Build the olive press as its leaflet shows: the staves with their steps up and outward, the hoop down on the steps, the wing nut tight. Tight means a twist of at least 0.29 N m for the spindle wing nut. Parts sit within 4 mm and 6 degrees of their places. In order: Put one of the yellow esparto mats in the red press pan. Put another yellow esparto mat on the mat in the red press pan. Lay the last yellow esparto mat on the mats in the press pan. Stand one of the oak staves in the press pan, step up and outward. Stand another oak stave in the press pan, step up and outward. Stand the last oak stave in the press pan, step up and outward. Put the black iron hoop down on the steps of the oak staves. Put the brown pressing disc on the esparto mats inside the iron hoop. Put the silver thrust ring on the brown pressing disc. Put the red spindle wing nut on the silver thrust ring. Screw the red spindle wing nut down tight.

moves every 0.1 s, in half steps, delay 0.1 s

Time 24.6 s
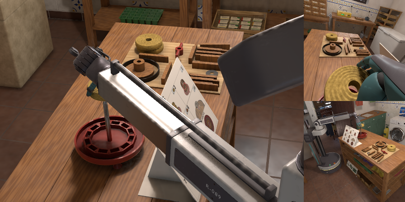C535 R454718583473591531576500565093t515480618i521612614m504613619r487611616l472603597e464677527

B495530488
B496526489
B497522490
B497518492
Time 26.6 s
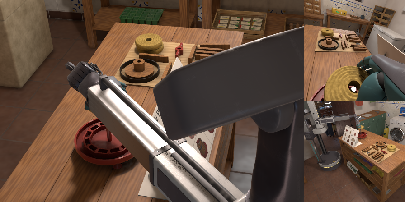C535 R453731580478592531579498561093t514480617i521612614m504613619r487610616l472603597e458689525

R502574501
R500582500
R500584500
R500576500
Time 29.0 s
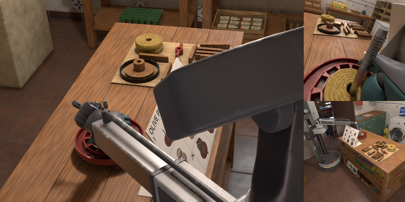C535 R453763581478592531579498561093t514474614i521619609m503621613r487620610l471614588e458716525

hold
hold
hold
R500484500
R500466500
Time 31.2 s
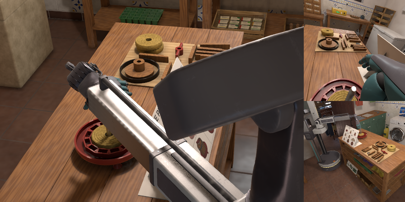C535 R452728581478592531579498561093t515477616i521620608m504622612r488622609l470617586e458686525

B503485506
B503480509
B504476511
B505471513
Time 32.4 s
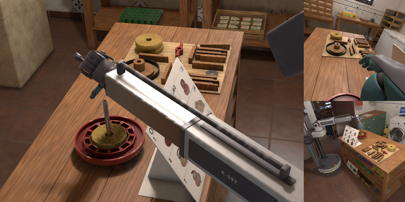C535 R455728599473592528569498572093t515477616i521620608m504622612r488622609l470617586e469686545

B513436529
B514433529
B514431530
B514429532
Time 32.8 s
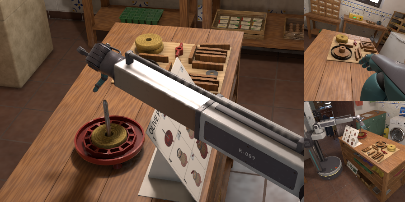C535 R456728611471592525563498578093t515477616i521620608m504622612r488622609l470617586e474686558

B515427533
B515426533
B515426533
B515425533
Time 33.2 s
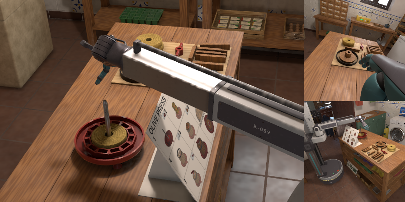C535 R455728623469592522555498584093t515477616i521620608m504622612r488622609l470617586e479686572

B516424533
B516425533
B515426533
B515426533
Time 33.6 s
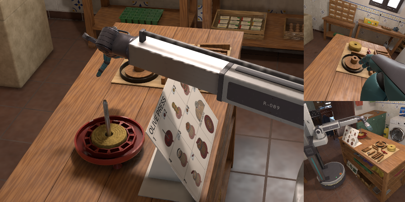C535 R453728636467592519546498589093t515477616i521620608m504622612r488622609l470617586e482686588

B515427533
B514429532
B514431531
B514433530
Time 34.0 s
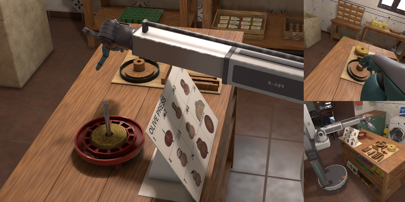C535 R450728648465592516538498593093t515477616i521620608m504622612r488622609l470617586e483686602

B513436528
B512439527
B511442526
B511445525
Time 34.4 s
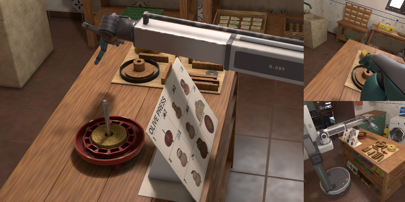C535 R447728658464592513530499595093t515477616i521620608m504622612r488622609l470617586e483686615

B510448523
B509452521
B508457519
B508461517
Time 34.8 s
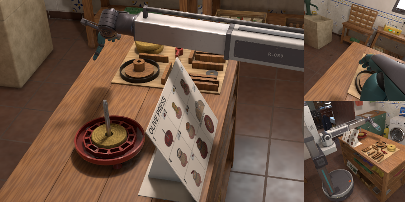C535 R443728666463592510524499597093t515477616i521620608m504622612r488622609l470617586e483686625

B507465516
B506470514
B504475511
B503480509
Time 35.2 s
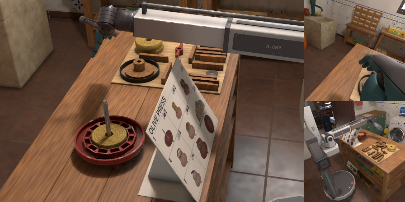C535 R441728670463592509520499598093t515477616i521620608m504622612r488622609l470617586e482686631

B503485507
B502490504
B501495502
hold
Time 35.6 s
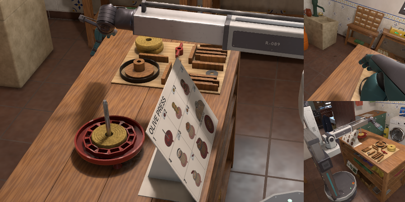C535 R440728672463592508518499598093t515477616i521620608m504622612r488622609l470617586e481686634

hold
hold
hold
R508506516t500495498i500499501m500499501r500499501l501499501
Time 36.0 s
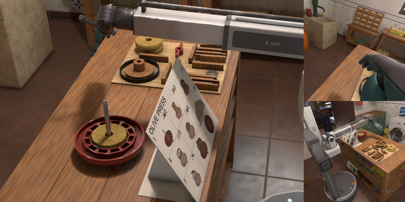C535 R440728671463592508518498598093t515477616i521620608m504622612r488622609l470617586e481686634

R518512531t500493494i500502498m500502498r500502498l500502498
R531520549t500490492i500506495m500506495r500506495l499504495
R541524564r500506494
R553532583t502495495l499503496
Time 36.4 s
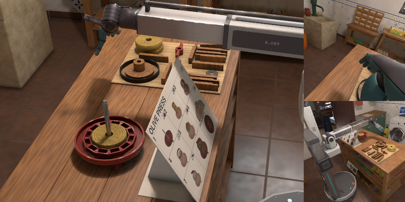C535 R446732681463592508518499598093t514468609i521625604m504627608r488627605l470620582e487689642

R559538595499500503500
R562540601
R564538600
R564540600500500500500
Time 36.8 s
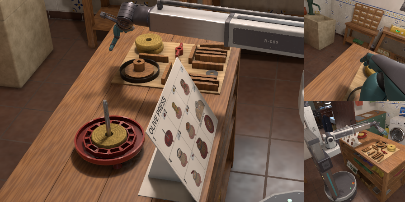C535 R459740702461592508518499598093t515466607i521626603m504628607r488628603l469621580e499696659

R564540600
R564540600501500502500
R564540600
R563538598
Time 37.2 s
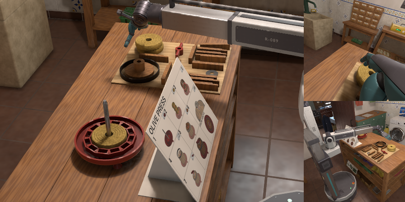C535 R472749723460592507517500598093t515466607i521626603m504628607r488628603l469621580e512704678

R559536595500500500500
R553534583
R543526568
R531518547
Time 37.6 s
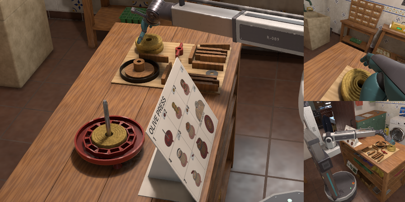C535 R483756741460592507517500599093t515466607i521626603m504628607r488628603l469621580e521710694

R520512530
R507506514
R503502505
hold
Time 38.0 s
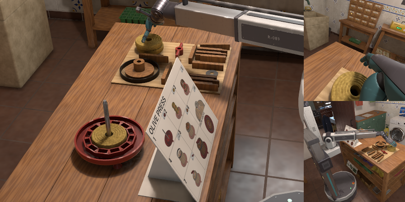C535 R486757745460592507517500599093t515466607i521626603m504628607r488628603l469621580e524711697

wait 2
R497500499498500501500
R498506501
R502518504
R505530506
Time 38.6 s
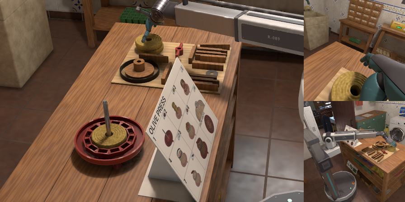C535 R486758745460591506517501598093t515466607i521626603m504628607r488628603l469621580e524713698

R506538508
R505538506
R504530504
R504518503
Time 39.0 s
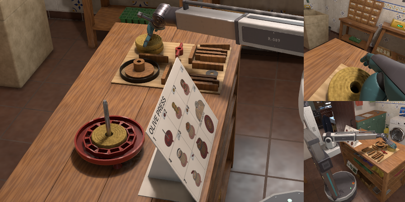C535 R488766747460591506517501599093t515466607i521626603m504628607r488628603l469621580e525719699

hold
hold
Rt500502501i500499501m500498501r500500501
Rt500506504i500495504m500494505r500496504l501498503
